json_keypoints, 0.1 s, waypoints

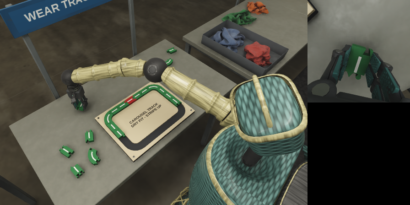R 972 103 42, 0 0 -100, 85 53 0, 43. Base. Camera 83 425 1090, 42 -47 -78, -75 -67 0
{"arm": {"points": [971.5, 102.6, 161.9, 945.2, 86.0, 41.9, 998.3, 119.4, 42.0]}, "base": [0.0, 0.0, 0.000]}

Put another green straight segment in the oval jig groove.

{"arm": {"points": [958.2, 104.1, 181.9, 932.9, 93.0, 62.1, 982.4, 114.0, 61.8]}, "base": [0.3, 0.0, -0.001]}
